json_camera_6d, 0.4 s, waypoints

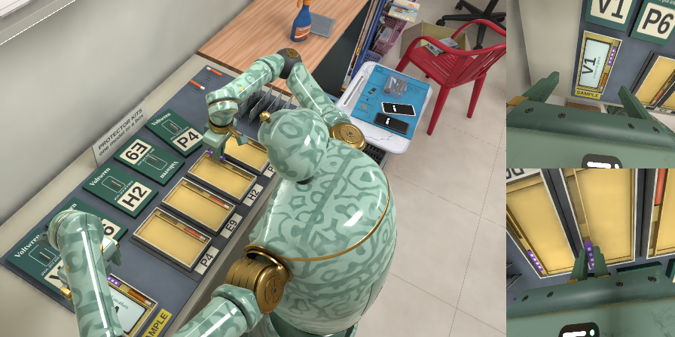R -104 -42 1317, -10 62 78, -49 65 -59, 12. L -335 244 939, -10 62 78, 50 -64 58, 110. Base. Camera 1898, 11 -61 -78
{"right": {"position": [-0.104, -0.042, 1.317], "rotation": [0.868, 0.436, -0.236, -0.485, 0.649, -0.586], "gripper": 0.012}, "left": {"position": [-0.335, 0.244, 0.939], "rotation": [-0.861, -0.446, 0.245, 0.499, -0.644, 0.580], "gripper": 0.110}, "base": [0.000, 0.000, 0.000]}

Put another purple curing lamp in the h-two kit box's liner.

{"right": {"position": [-0.104, -0.034, 1.332], "rotation": [0.863, 0.446, -0.236, -0.493, 0.647, -0.581], "gripper": 0.008}, "left": {"position": [-0.335, 0.244, 0.939], "rotation": [-0.861, -0.446, 0.245, 0.499, -0.644, 0.580], "gripper": 0.110}, "base": [0.000, 0.000, 0.000]}
